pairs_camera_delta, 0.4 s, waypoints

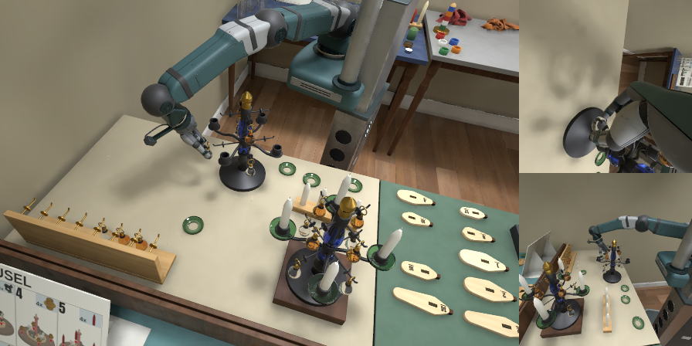R -155 -60 953, 57 70 44, -21 -39 90, 13, tips 15 26 124, 15 64 126, 6 45 62. Base. Camera 785, 8 -67 -73

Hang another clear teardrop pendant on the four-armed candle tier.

position x=+17 y=+0 z=+10 rotation rx=-0.1 ry=+0.0 rz=+0.0 grip=-13 thumb thumb_x=+0 thumb_y=+8 thumb_z=-1 index index_x=+1 index_y=-9 index_z=-2 middle middle_x=+0 middle_y=+0 middle_z=+0 | base forward=+0 left=+0 turn_left=+0.0
